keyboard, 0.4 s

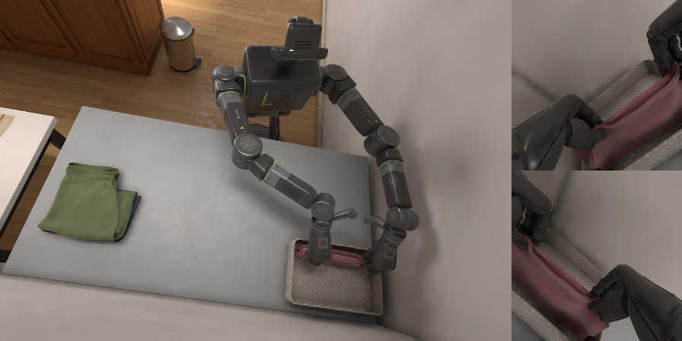R 331 899 43, 6 98 -18, 3 -18 -98, 3, tips 15 35 124, 22 54 127, 1 52 127, -13 47 122, -28 49 110. L 509 900 18, -7 98 -16, 21 17 96, 3, tips 18 -35 125, 21 -55 127, 1 -52 127, -13 -48 122, -28 -49 109. Base. Camera 1039, 11 92 37, 99 -12 0

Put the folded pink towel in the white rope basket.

R> f4 s1 x3 L> f4 x3
